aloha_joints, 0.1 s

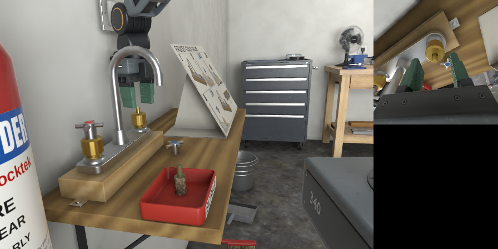R joints 41 47 70 0 62 -10, 492 -376 131, 0 -1 -100, -52 -86 1, 49. Torso joints 540. Base. Camera 307 264 240, 10 -96 -26, -99 -9 -4
[0.714, 0.826, 1.217, -0.007, 1.087, -0.168, 0.53, 0.540, 0.000, 0.000, 0.000]

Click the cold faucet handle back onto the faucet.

[0.726, 0.768, 1.332, -0.005, 1.031, -0.287, 0.56, 0.540, 0.000, 0.000, 0.000]
